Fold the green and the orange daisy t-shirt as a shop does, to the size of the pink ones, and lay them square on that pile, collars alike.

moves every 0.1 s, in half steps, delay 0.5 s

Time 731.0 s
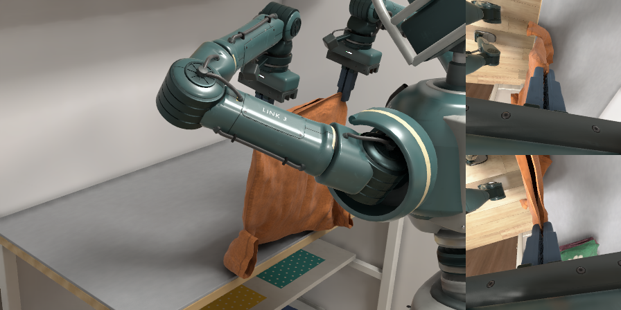C522 R567607606487598512427482566003e630576644 L516607551488599512427483567003e486570481

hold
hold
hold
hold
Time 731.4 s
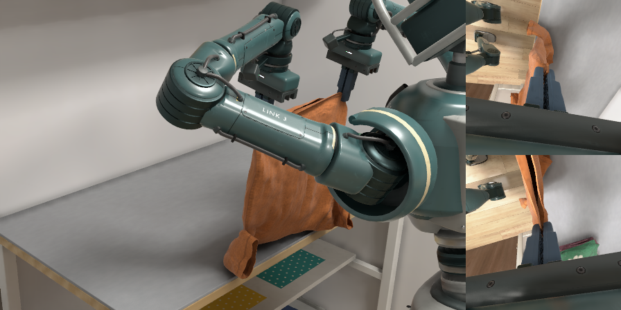C522 R567607606487598512427482566003e630576644 L516607551488599512427483567003e486570481

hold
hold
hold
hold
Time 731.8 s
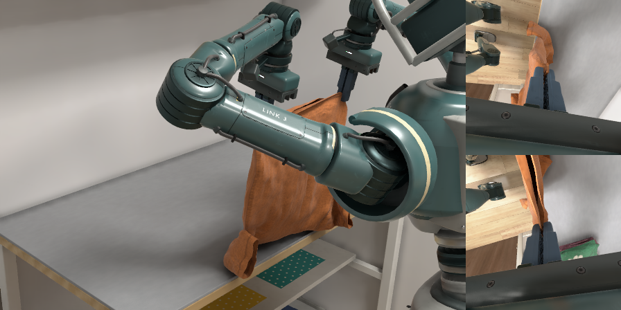C522 R567607606487598512427482566003e630576644 L516607551488599512427483567003e486570481

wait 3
R501482498502500501500e507480494 L501482498501500503500
R503464499503500503500e512464488 L503464497503500503500
R505448498504500506500e515458485 L504448495505500504500
R506440496506500507500e518452479 L503442497506500507500
R504436495507500505500e513454480 L503436497506500507500
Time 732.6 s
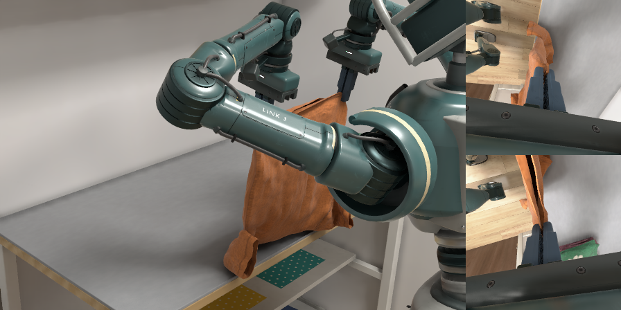C522 R567607606487598512427482566003e630576644 L516607551488599512427483567003e486570481

R504434495507500505500e514456478 L504432495505500509500
R505434498506500507500e517456475 L504434495506500507500e524460489
R505438498506500507500e520456474 L504438495506500507500e527458483
R503446497505500504500e517460475 L504446495504500506500e526462485
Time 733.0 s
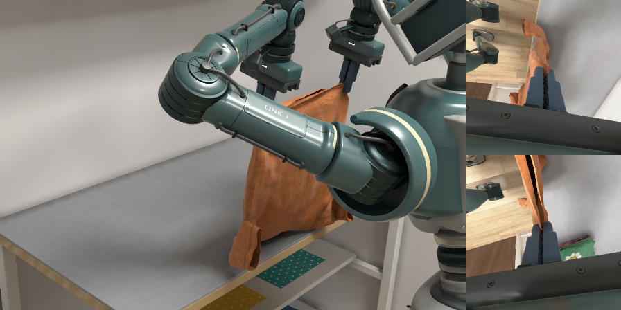C522 R567600606485598514428479566003e632570642 L516601550486598514428480566003e487567480

R503456497505500504500e511472481 L502458496504500506500e523468486
R503476499e506488492 L501478498e516482489
R500492500 L500492500
hold
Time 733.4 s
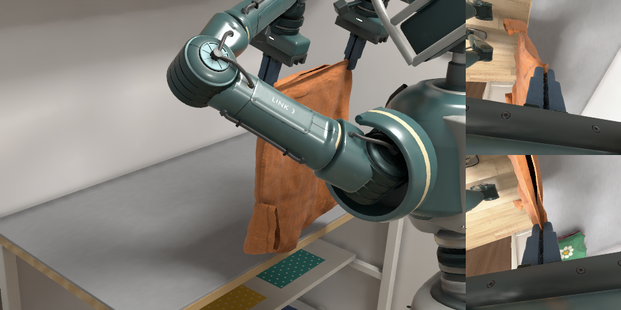C522 R568586605480596518429473565003e636560637 L517586549481596518429473565003e491560480

hold
hold
hold
hold
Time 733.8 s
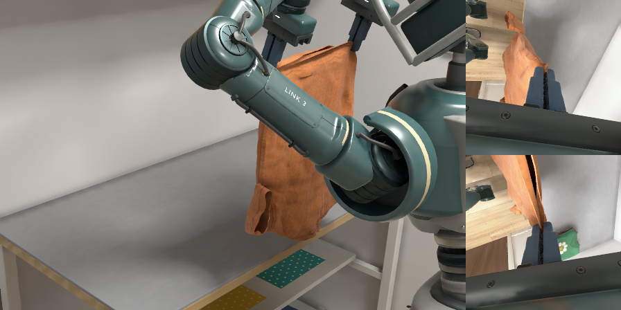C522 R569577604477595521430469564003e638554633 L518577548477595521430469564003e496553477

hold
hold
hold
hold
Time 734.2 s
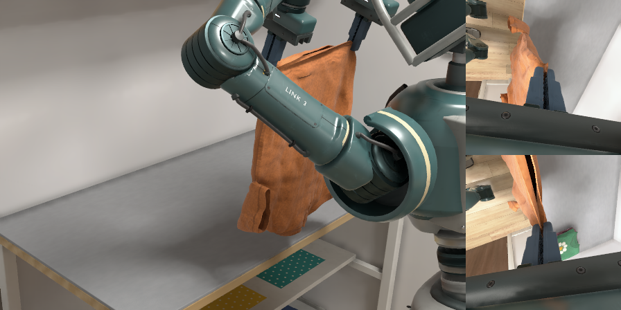C522 R569577604477595521430469564003e638553633 L518577549477595521430469564003e496553477

hold
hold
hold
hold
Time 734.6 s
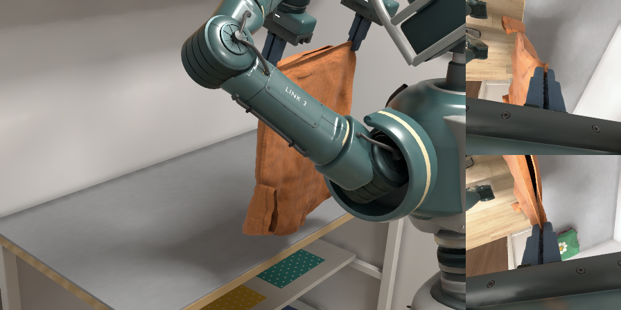C522 R569577604477595521430469564003e638553633 L518577549477595521430469564003e496553477

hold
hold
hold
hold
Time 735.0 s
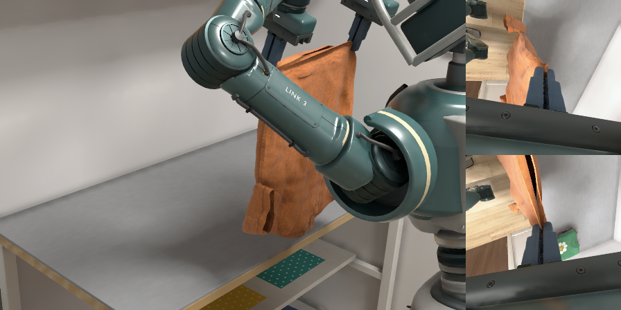C522 R569577604477595521430469564003e638553633 L518577549477595521430469564003e496553477

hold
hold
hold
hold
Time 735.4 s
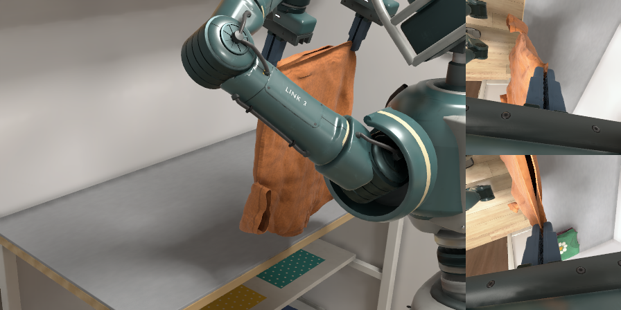C522 R569577604477595521430469564003e638553633 L518577549477595521430469564003e496553477

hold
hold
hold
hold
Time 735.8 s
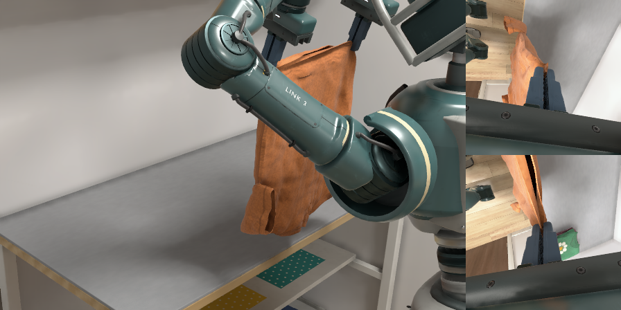C522 R569577604477595521430469564003e638553633 L518577549477595521430469564003e496553477

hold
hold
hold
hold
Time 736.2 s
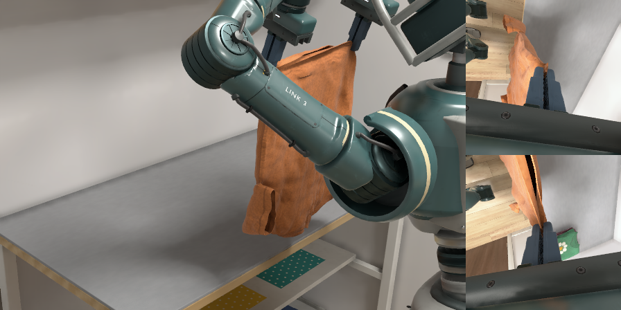C522 R569577604477595521430469564003e638553633 L518577549477595521430469564003e496553477

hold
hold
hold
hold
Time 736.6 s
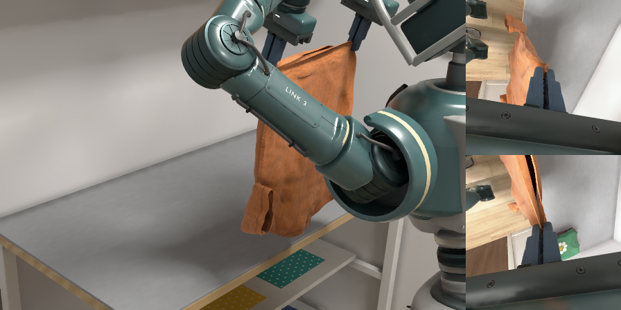C522 R569577604477595521430469564003e638553633 L518577549477595521430469564003e496553477

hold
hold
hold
R499532502497500497500 L500532500497500497500
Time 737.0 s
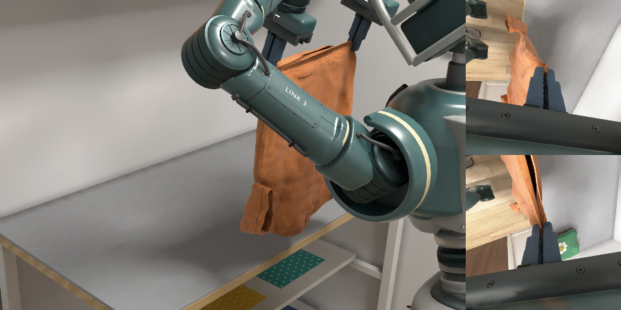C522 R569577604477595521430469564003e638553633 L518577549477595521430469564003e496553477

R499564502494500493500 L497566501492500492500
R499580502492500492500 L497580503491500492500
R500580500491500492500 L497578501492500492500e481526498
R502578501491500490500 L501576498492500492500e484526497
R500576500493498491500 L501576498493500491500e483530499
R500578500492498492500 L498578499493500491500e483532504
R499576502492500492500 L497576501492502492500e484530506
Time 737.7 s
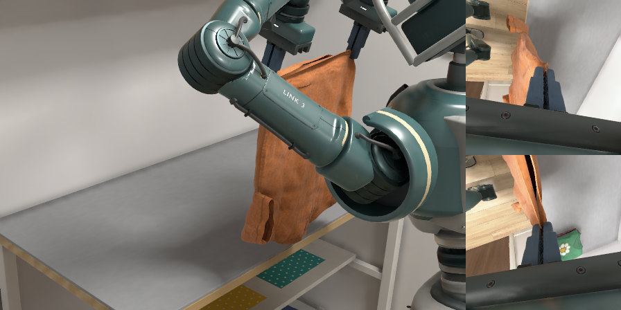C522 R569583605480596519429472565003e638556635 L518584549480596518429473565003e494556477

R498576504492500492500 L497576503492502492500e485530509
R495576507494500493500 L493576506492500492500
R492576508494500493500e491526511 L492576508494500493500
R493576506494500493500 L493576506494500493500
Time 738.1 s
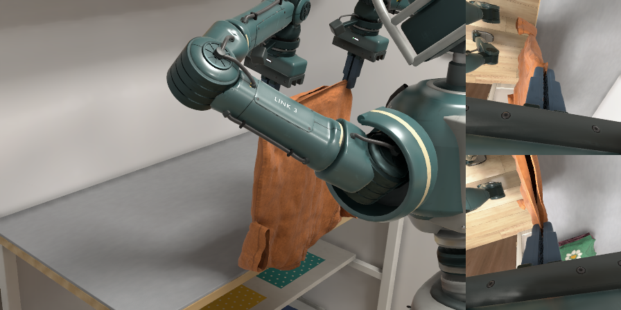C522 R569601605486598513428481566003e637563639 L518601549486598513427481566003e490562477

R493576506494500493500 L493576506494500493500
R492574508494500493500 L491574507494500493500
R486568513495500496500 L486568513495500496500
R481564518496500498500 L479564517e492526518
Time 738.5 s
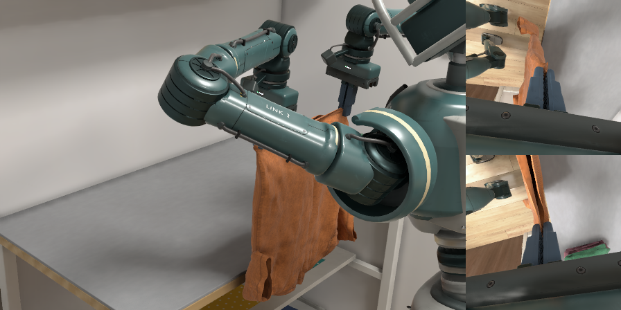C522 R568617605492599508427489567003e635570642 L517618550492599507427489567003e487569479

R478560521496500498500 L477562518498500499500e493524517
R478560521499500497500 L478560521499500497500e494524519
R478560521499500497500 L478560521497500497500
R475560522 L475560522
